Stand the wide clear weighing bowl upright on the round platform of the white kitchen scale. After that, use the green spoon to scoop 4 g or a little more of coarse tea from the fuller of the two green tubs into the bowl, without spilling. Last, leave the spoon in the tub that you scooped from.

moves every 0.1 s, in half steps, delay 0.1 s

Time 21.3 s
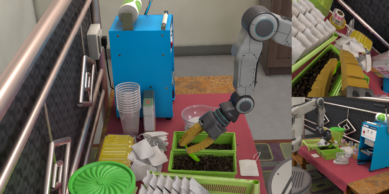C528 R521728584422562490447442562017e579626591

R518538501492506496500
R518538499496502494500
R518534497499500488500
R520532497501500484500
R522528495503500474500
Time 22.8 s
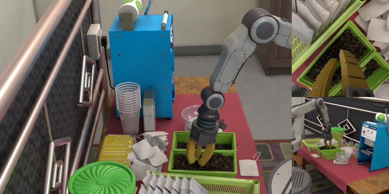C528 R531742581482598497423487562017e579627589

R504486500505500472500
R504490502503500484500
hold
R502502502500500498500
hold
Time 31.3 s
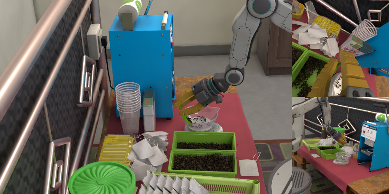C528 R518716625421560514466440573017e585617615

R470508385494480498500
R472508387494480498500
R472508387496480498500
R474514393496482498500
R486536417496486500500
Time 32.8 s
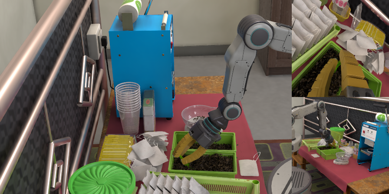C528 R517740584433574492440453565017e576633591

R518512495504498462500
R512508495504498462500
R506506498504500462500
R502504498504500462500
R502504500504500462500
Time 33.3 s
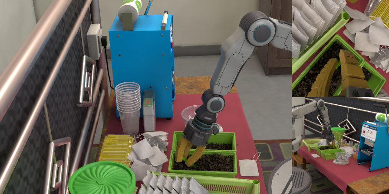C528 R520742583462592495427474563017e577630591

R504498500504500462500
R504490500504500464500
R504486500504500468500
R504484502503500472500
R504490502501500482500
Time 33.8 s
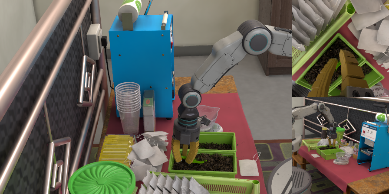C528 R520740582493600499422495563017e575637590

hold
hold
R500502500
hold
hold
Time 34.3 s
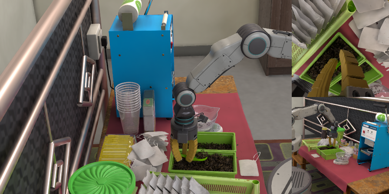C528 R520739582499600500422499563017e574640590

R502488502
R502474508
R501462528500504502500
R503464550500508502500
R504474572500512504500
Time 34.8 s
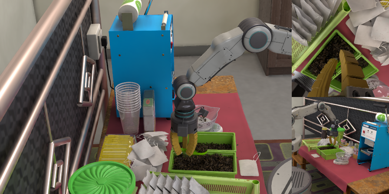C528 R521733586498600500423498564017e575635591

R507490588500512504500
R507498596500514504500
R507500596500514504500
R507500596500514506500
R507498596500514506500
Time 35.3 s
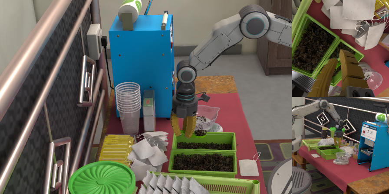C528 R522731609494600500432496573017e577629605

R507498596500516506500
R507500596502516504500
R507500596502514504500
R507498596502514506500
R507498596502514506500
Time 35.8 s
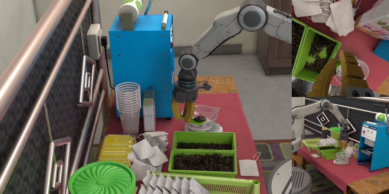C528 R523730634490599503442492581017e579629619

R507498596502512506500
R506500586504510508500
R506500570505510512500
R504500546509506522500
R505498524514504529500
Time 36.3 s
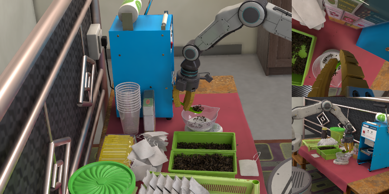C528 R524729656482598508452484586017e583630631

R505496510516502533500
R504498502516500535500
R504498500516500535500
R504496500516500535500
R504494500516500535500
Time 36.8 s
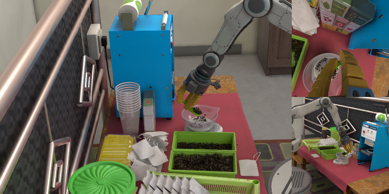C528 R525728657453586520462460583017e587622631

R504494498516500533500
R506494498516500533500
R508492498516500535500
R510490495516500535500
R510490495516500535500
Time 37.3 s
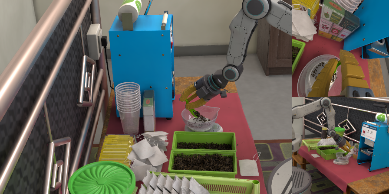C528 R527726657430564531477439576017e586623631

R510490495516500535500
R510490497516500535500
R508490498514500531500
R508492498509500524500
R504496500505500514500
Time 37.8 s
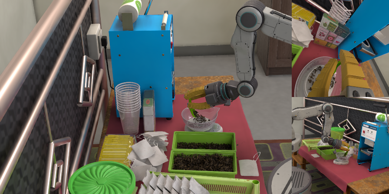C528 R530723655415537537497426567017e582635633

hold
hold
hold
hold
hold
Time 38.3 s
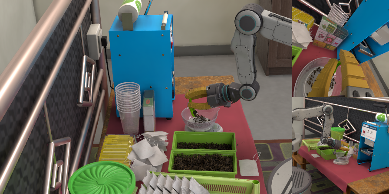C528 R530723655413533537500425566017e581638633

hold
hold
hold
R494490502495500490500
R488478505491500478500
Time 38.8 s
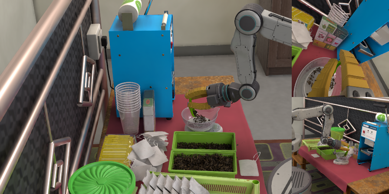C528 R530723655414534537500425567017e581638633

R486468503486500469500
R486468495484498467500
R482476467487494475500
R481488437489488483500
R481500413494484492500
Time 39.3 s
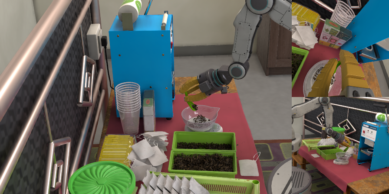C528 R525715651423557530480435574017e588618628

R479506395494482498500
R478510387494480500500
R478508385494480500500
R480508385494480498500
R480508385494480498500
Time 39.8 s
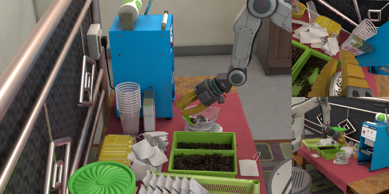C528 R520716624421560513466440573017e585617615

R480508385494480500500
R480508385494480500500
R480510387494480498500
R482514391496482498500
R492538416496486498500
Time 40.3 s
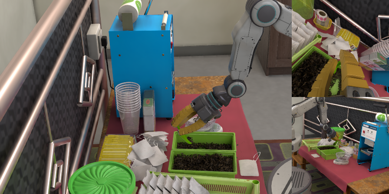C528 R515718595421561496453444568017e583618599

R501560446496492500500
R513566473498496500500
R519558489
R520546497500498496500
R520540499500500492500
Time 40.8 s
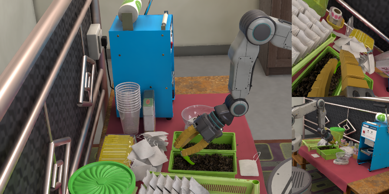C528 R517732584422562491448446566017e578629592

R520534499501500488500
R520532497501498484500
R522526495503498474500
R524522495502500466500
R520514495504500462500
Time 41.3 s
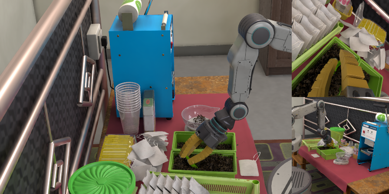C528 R522740583433574491440454565017e577632591

R516512495504498462500
R512508495504498462500
R506506498504500462500
R502504500504500462500
R504504500504500462500
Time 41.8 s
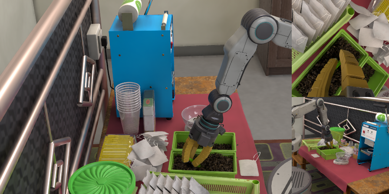C528 R525742582462593495427474563017e578628590

R504498500504500464500
R504490500504500464500
R504486500504500466500
R504486500505500472500
R502492502501500484500
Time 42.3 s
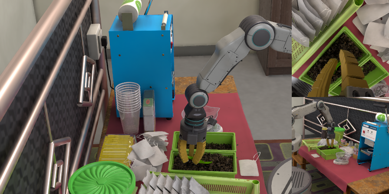C528 R526740581493600499422495562017e577633589

R502498502
R502500502500500498500
hold
R500502500
hold
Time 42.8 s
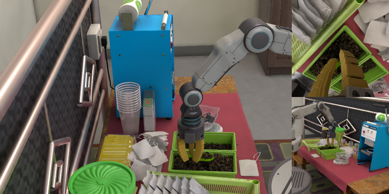C528 R526739582499600500422499562017e576635589

hold
hold
hold
hold
hold
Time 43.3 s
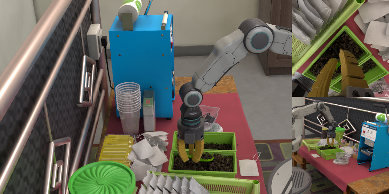C528 R526739582499600500422499562017e576635589

hold
hold
hold
hold
hold
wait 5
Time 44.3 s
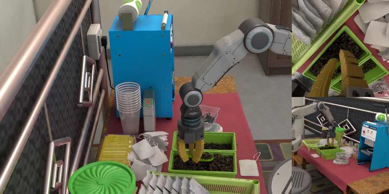C528 R526739582499600500422499562017e576635589

hold
hold
hold
hold
hold
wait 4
